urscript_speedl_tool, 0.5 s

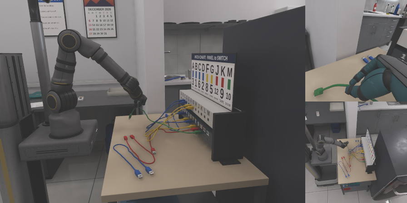R -92 287 1102, -34 82 46, 80 0 60, 0, tips 13 31 105, 13 47 105, 5 36 62. Base. Camera 394, -1 23 97, 100 3 0

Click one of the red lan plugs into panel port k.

speedl(in_tool([-0.094, 0.001, 0.030, 0.00, 0.00, 0.00]), a=5)
rq_move(255)
set_thumb([-0.004, 0.002, 0.000])
set_index([0.001, -0.003, 0.002])
set_middle([0.000, 0.000, 0.000])
set_base([0.000, 0.000, 0.000])
